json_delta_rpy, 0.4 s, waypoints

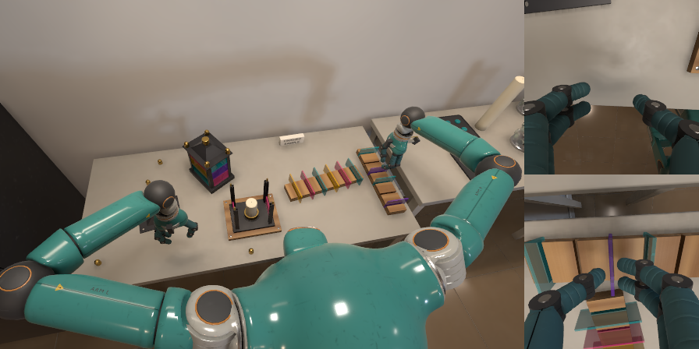R 462 -498 87, 0 1 -100, -100 8 0, 12, tips 0 -15 145, 12 14 146, -12 14 146. L 340 312 123, 0 1 -100, -9 -100 -1, 46, tips 0 32 145, 12 -31 147, -12 -31 147. Base. Camera -82 189 953, 57 -19 -80, -27 -96 3

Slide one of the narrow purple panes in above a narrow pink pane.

{"right": {"position": {"x": 0.3, "y": 0.1, "z": -10.3}, "rotation": {"roll": -0.3, "pitch": 0.3, "yaw": -0.5}, "grip": 0.11, "thumb": {"thumb_x": 0.0, "thumb_y": -0.6, "thumb_z": -0.1}, "index": {"index_x": 0.0, "index_y": 1.0, "index_z": 0.0}, "middle": {"middle_x": 0.0, "middle_y": 2.0, "middle_z": 0.0}}, "left": {"position": {"x": -0.1, "y": 0.0, "z": 0.2}, "thumb": {"thumb_x": 0.0, "thumb_y": 0.5, "thumb_z": 0.0}, "index": {"index_x": 0.0, "index_y": -0.2, "index_z": 0.0}, "middle": {"middle_x": 0.0, "middle_y": -0.2, "middle_z": 0.0}}, "base": {"forward": 0.0, "left": -0.1, "turn_left": 0.0}}
